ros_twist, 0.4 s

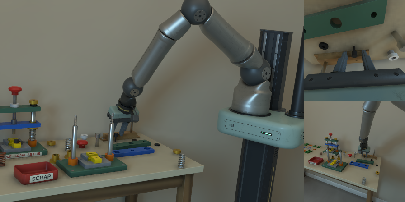R 351 -408 838, -15 -40 -90, 93 -36 0, 36. Base. Camera 1640 654 1304, -80 -56 -19, -59 80 9

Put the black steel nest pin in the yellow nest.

twist: {linear: {x: 0.000, y: 0.000, z: 0.000}, angular: {x: 0.00, y: 0.00, z: 0.00}}
gripper: {position: 0.000}
cmd_vel: {linear: {x: 0.000, y: 0.000}, angular: {z: 0.000}}
